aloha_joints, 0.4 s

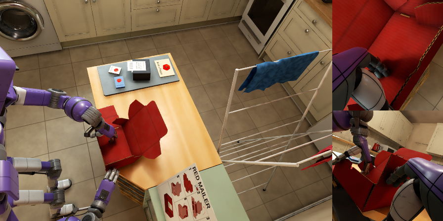R joints 17 28 14 111 94 -65 -50, 423 -187 864, 21 58 -78, 61 55 57, 88, tips 15 -5 124, 21 96 126, 4 99 125, -12 100 122. L joints 63 19 -46 108 34 -103 33, 442 40 833, -35 13 -93, -87 32 37, 86, tips 16 9 124, 21 -89 126, 4 -95 124, -12 -93 122. Torso joints 415. Base. Camera 486 -489 1986, 26 45 -86, 94 -33 11
[1.107, 0.339, -0.811, 1.885, 0.588, -1.804, 0.585, 0.89, 0.016, 0.009, 0.124, 0.021, -0.089, 0.126, 0.004, -0.095, 0.124, -0.012, -0.093, 0.122, 0.294, 0.488, 0.240, 1.944, 1.640, -1.128, -0.871, 0.92, 0.015, -0.005, 0.124, 0.021, 0.096, 0.126, 0.004, 0.099, 0.125, -0.012, 0.100, 0.122, 0.415, 0.000, 0.000, 0.000]

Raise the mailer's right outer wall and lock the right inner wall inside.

[1.103, 0.336, -0.816, 1.851, 0.598, -1.803, 0.574, 0.91, 0.015, 0.005, 0.125, 0.021, -0.095, 0.126, 0.004, -0.098, 0.126, -0.013, -0.093, 0.122, 0.350, 0.527, 0.208, 1.955, 1.626, -1.161, -0.916, 0.93, 0.015, -0.006, 0.124, 0.023, 0.099, 0.125, 0.004, 0.099, 0.126, -0.013, 0.100, 0.122, 0.415, 0.000, 0.000, 0.000]
